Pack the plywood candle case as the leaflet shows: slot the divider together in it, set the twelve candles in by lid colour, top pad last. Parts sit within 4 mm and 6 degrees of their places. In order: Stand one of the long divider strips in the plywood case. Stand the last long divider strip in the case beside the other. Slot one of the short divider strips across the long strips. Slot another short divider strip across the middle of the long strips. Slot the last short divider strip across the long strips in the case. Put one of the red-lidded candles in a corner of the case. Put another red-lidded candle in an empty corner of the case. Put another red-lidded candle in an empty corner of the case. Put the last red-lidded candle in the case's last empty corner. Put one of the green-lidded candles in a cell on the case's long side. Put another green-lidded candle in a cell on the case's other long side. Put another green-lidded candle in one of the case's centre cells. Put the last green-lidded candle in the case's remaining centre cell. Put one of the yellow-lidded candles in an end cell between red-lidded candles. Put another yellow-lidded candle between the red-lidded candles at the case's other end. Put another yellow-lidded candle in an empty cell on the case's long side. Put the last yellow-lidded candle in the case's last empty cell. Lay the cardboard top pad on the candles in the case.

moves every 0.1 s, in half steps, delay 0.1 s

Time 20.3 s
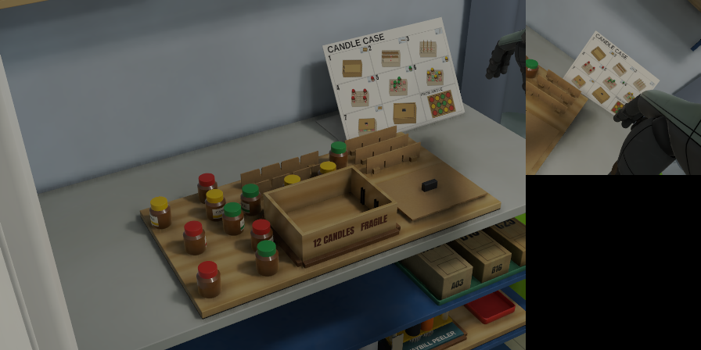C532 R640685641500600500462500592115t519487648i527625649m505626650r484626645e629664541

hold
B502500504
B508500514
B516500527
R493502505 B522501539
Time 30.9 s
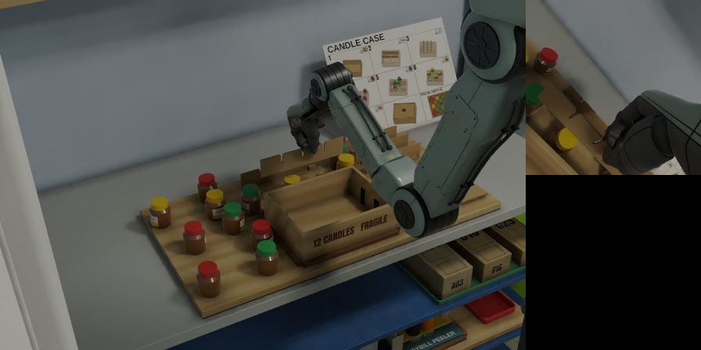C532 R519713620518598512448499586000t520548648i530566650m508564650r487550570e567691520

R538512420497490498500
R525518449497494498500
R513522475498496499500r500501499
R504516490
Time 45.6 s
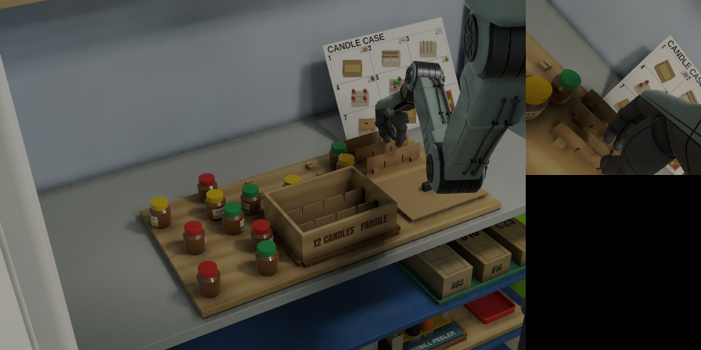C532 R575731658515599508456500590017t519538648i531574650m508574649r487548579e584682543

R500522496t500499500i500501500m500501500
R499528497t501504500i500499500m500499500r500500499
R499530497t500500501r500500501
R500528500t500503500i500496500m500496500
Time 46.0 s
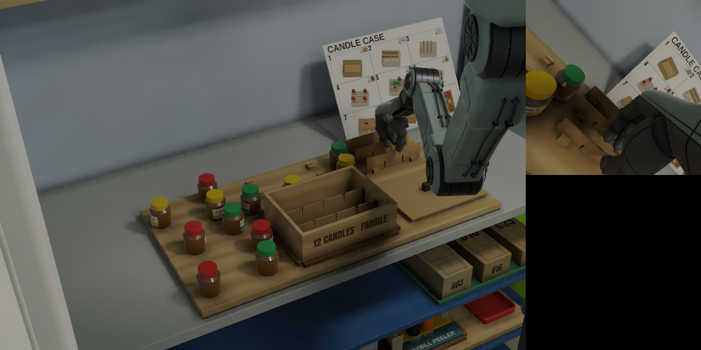C532 R575735657516598508457500590017t519538648i531574650m508574649r487548579e583683542

R500522500t500503500i500496500m500496500r500500501
R500510500t500505500i500496500m500496500
R500506500i500496500m500496500
R500502500t500504500i500496500m500496500
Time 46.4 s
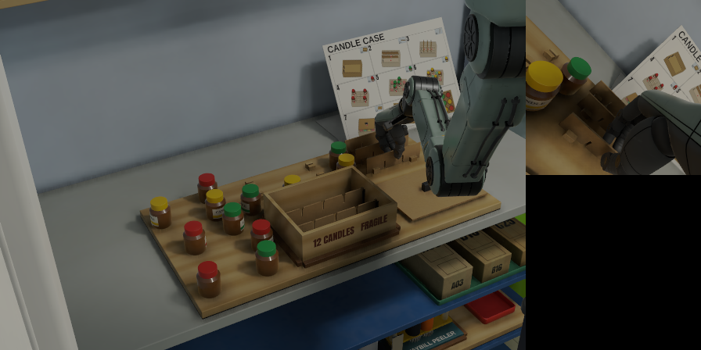C532 R575740657516598508457500590009t520542648i531570650m508570649r487548580e583683542

Rt500504500i500496500m500496500
Rt500504500i500495500m500496500
Rt500502500i500495500m500495500
Rt500504498i500499499m500499499r500500499
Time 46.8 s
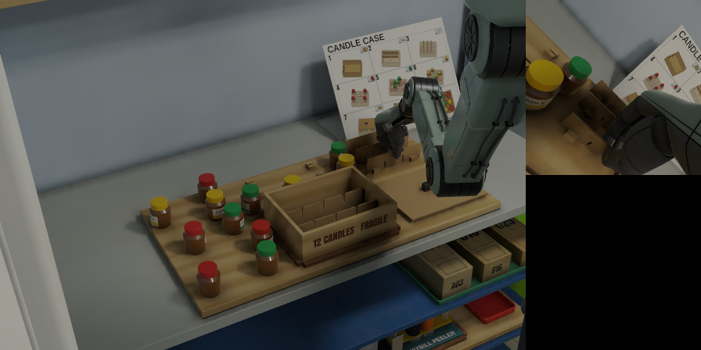C532 R575740657516598508457500590001t520546649i531566650m508566650r487548580e583683542

Rt501511496i499497498m499497498r500500497
Rt502518493i498494497m499494496r500500496
Ri498493497
R500496500i498492497m499492496r500500496
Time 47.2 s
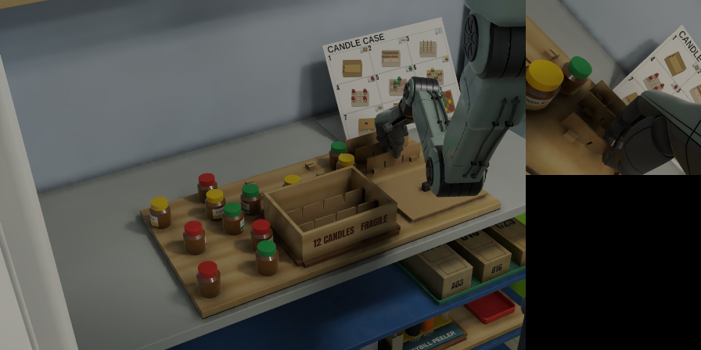C532 R575740657516598508457500590000t520547648i531565650m508565650r487549578e583683542

R500484500
R500468500r500500497
R499440497r500501497
R498414496
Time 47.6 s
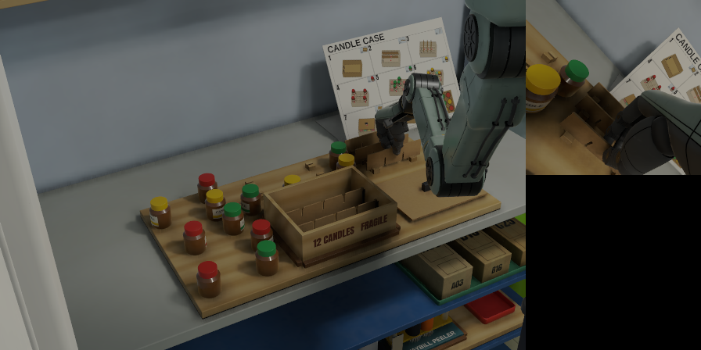C532 R575736657516598508456500590000t519548648i530565649m507565649r487549574e583683542

R487406487500492500500r500501497
R475412472498484499500
R458440450498472499500t502515495r500501497
R444470432498462499500
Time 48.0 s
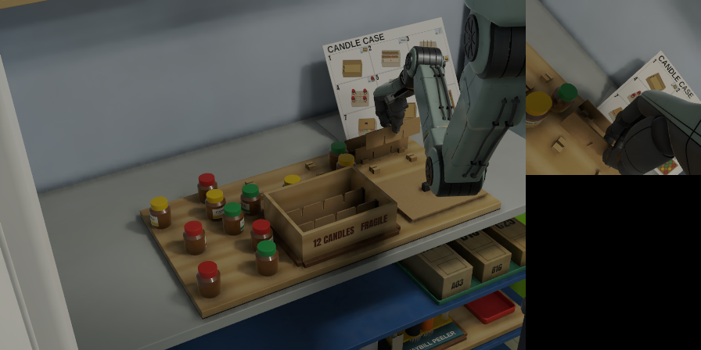C532 R573717654516598509451499587000t519548648i530565650m507565649r487550570e583683542

R436490422498458499500
R432498420497456501500r500501499
R432502420497456501500
R431504419497456501500
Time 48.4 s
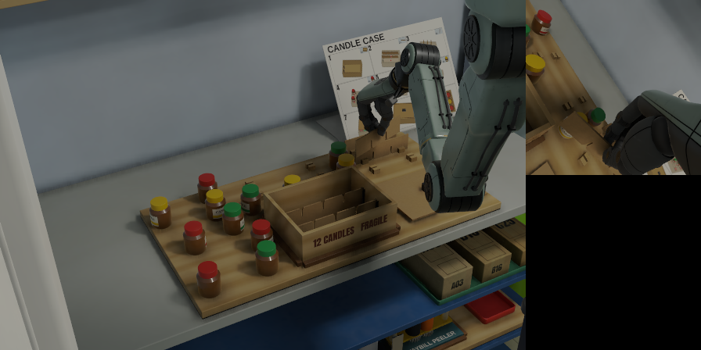C532 R559713639513598514428500569000t519548648i530565650m507565649r487551568e581687533

R431502419497454501500
R432502420497454501500
R433502418497454501500
R433502418497454501500
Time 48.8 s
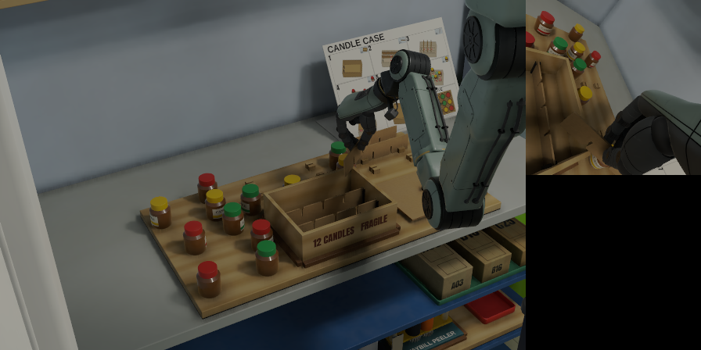C532 R545713621508598518409500541000t519548648i530565650m507565649r487551568e579690525

R432502420497454501500
R432502420496456502500
R431502419496456502500
R433502422499456502500
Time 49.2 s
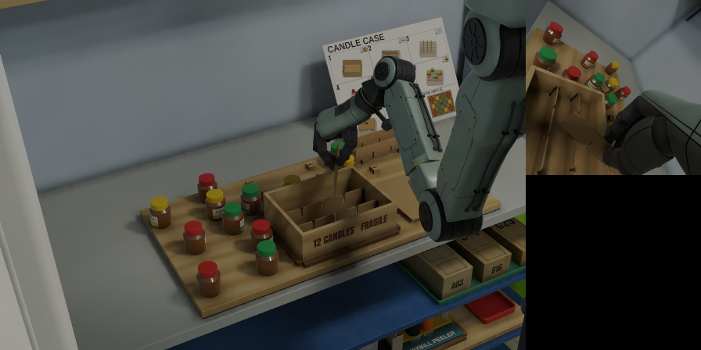C532 R530713604502598519400501509000t519548648i530565650m507565649r487551568e577692520

R439506428499458502500
R448510436497464501500
R466518460497476501500
R482522479497488501500
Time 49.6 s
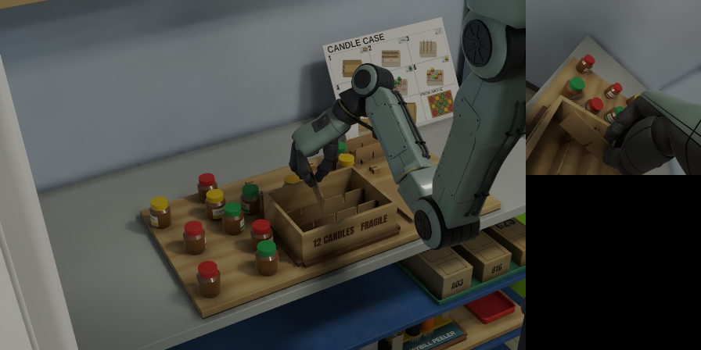C532 R516714588497598518402501479000t519548648i530565650m507565649r487551568e574693516

R494514491
hold
hold
hold
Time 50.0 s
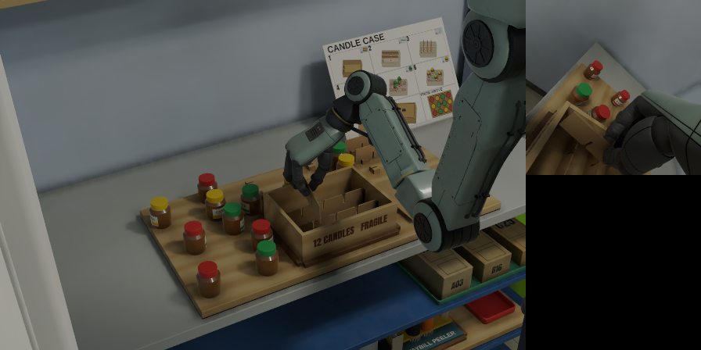C532 R514717585496598517404500474000t519548648i530565650m507565649r487551568e574693515

R499504502500496504500
R498508503497494508500
R499514502497494505500
R499520502498494503500t501514495
